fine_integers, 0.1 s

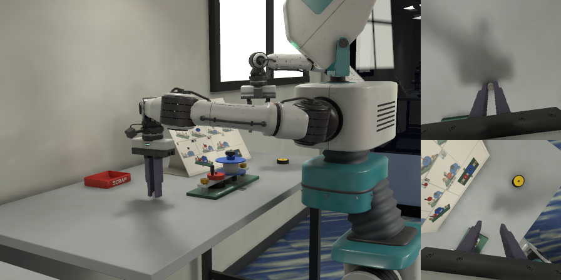R 467 -243 164, 0 0 -100, -88 -47 0, 50. L 534 269 25, 0 0 -100, 100 8 0, 16. Base. Camera -409 1271 394, 58 -80 -15, -81 -59 -2
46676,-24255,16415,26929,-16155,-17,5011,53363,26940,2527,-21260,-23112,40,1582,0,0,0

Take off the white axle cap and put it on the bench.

46359,-21273,16815,26889,-16312,20,5010,53356,26935,1527,-21264,-23126,-65,3182,0,2,1
